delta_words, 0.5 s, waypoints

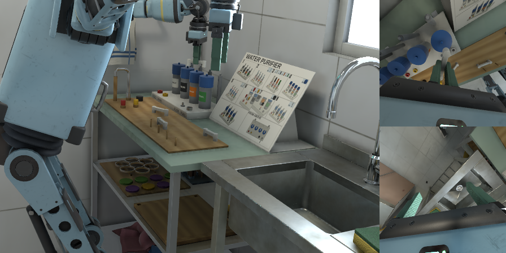R 81 190 1193, 0 100 0, 19 0 98, 110. L 47 324 2012, 1 100 -1, -29 0 -96, 11. Base. Camera 543, 2 28 96, 100 -6 0

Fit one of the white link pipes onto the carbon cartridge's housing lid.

R right 0 L left 5 up 28 away 141 ccw 39 close 11 B500500500
